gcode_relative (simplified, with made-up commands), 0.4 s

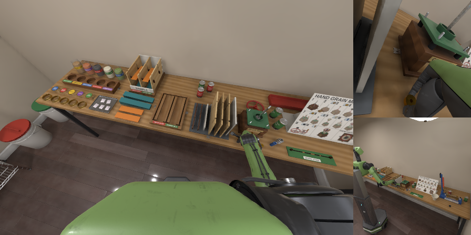R 427 -444 15, 0 0 -100, 70 -72 0, 10, tips 15 28 124, 16 62 125, 6 45 62, -10 44 55. Base. Head 0 58. Camera 119 0 803, 53 0 -85, 0 -100 0

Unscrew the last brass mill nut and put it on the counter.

G91 G1 X-0.3 Y-0.2 Z7.2 A-0.1 B0.0 C-1.1 S16.0
M100 (thumb) -1.1 -10.9 1.3
M100 (index) -1.0 11.2 1.4
